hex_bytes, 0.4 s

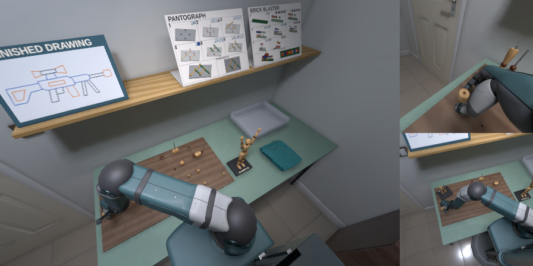R -510 893 237, -29 91 -30, -71 0 70, 22, tips 15 21 124, 15 73 125, 7 43 74. Base. Head -28 47. Camera 947, 0 73 68, 100 0 0

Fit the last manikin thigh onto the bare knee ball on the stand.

800800800800800800E078018398008017AD801800800800800800800800800
